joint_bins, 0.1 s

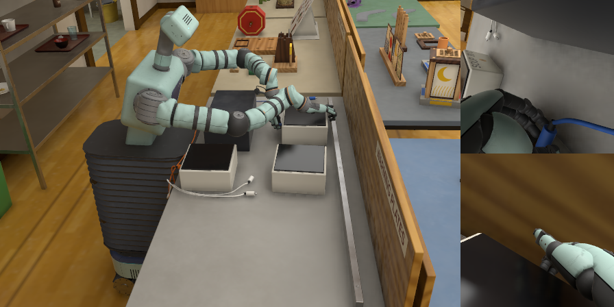R joints 93 18 -59 59 46 -67 96, 746 73 60, 27 29 -92, 96 -10 25, 0, tips 54 81 67, 19 67 88, 4 71 93. L joints 87 54 -62 106 99 -73 -15, 566 71 46, 39 16 -91, 9 97 21, 22, tips 17 -23 104, 22 -59 106, 6 -58 105. Torso joints 112. Base. Camera 637 -1640 934, -14 85 -51, 99 13 -6

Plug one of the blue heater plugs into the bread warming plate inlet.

128 128 128 128 128 128 128 0 128 128 128 128 128 128 128 128 128 128 128 128 128 128 128 128 96 128 127 129 128 128 128 127 129 129 128 128 128 128
